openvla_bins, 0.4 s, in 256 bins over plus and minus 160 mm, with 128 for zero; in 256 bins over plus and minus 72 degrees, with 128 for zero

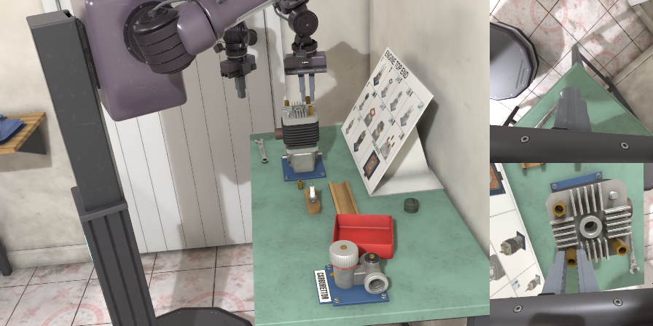R 176 -187 1472, 12 88 46, -99 5 16, 12. L -10 -225 1719, 11 88 47, 77 -37 51, 0. Base. Camera 755, -11 -88 -47

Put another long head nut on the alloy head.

128 128 128 138 203 167 0 128 128 128 128 128 128 1 128 128 128
